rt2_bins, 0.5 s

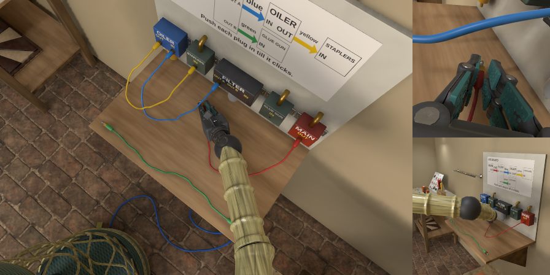R 867 214 862, 23 82 -52, 96 -27 0, 15. Camera 591 -126 1851, 21 24 -95, 81 -59 3

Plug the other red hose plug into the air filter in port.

0 129 94 153 127 127 58 255
